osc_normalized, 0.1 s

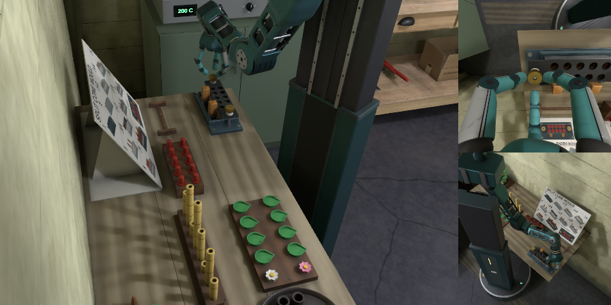R -88 -455 927, 0 0 -100, 86 52 0, 34, tips 0 -25 151, 22 13 151, -22 13 151. Base. Camera 910 544 1741, -57 -51 -64, -70 71 6

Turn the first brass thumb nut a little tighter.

[0.000, 0.000, 0.009, 0.000, 0.000, 0.000, 0.50, 0.000, 0.000, 0.000, 0.000, 0.000, 0.000, 0.000, 0.000, 0.000, 0.000, 0.000, 0.000]
